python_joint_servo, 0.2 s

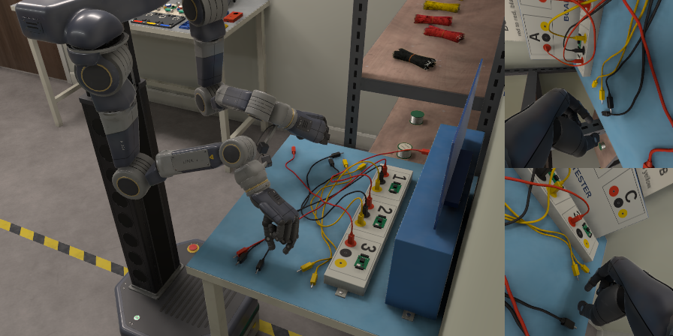R joints -23 6 12 103 -26 -71 3, 489 -212 56, 5 -37 -93, 100 1 5, 9, tips 15 30 124, 16 64 126, 6 44 74, -10 40 66, -21 39 59. L joints -21 1 -10 105 -51 -87 7, 420 207 73, -2 71 -71, -100 2 4, 8, tips 15 -30 124, 15 -64 126, 7 -44 74, -10 -40 66, -21 -39 59. Torso joints 613. Base. Camera 850 -964 896, -39 70 -59, 89 45 -5
right.servo_j([-0.398, 0.107, 0.207, 1.795, -0.461, -1.242, 0.052])
right.gripper.move(0.009)
right.move_thumb(0.015, 0.030, 0.124)
right.move_index(0.016, 0.064, 0.126)
right.move_middle(0.006, 0.044, 0.074)
right.move_ring(-0.010, 0.040, 0.066)
right.move_little(-0.021, 0.039, 0.059)
left.servo_j([-0.361, 0.011, -0.178, 1.841, -0.892, -1.522, 0.121])
left.gripper.move(0.008)
left.move_thumb(0.015, -0.030, 0.124)
left.move_index(0.015, -0.064, 0.126)
left.move_middle(0.007, -0.044, 0.074)
left.move_ring(-0.010, -0.040, 0.066)
left.move_little(-0.021, -0.039, 0.059)
torso.move(0.613)
base.move(0.000, 0.000, 0.000)

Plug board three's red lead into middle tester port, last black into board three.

right.servo_j([-0.429, 0.060, 0.171, 1.792, -0.584, -1.241, 0.062])
right.move_thumb(0.015, 0.029, 0.124)
right.move_index(0.015, 0.064, 0.125)
right.move_little(-0.021, 0.039, 0.060)
left.servo_j([-0.384, -0.006, -0.200, 1.815, -0.940, -1.640, 0.294])
left.move_thumb(0.015, -0.031, 0.124)
left.move_middle(0.007, -0.044, 0.073)
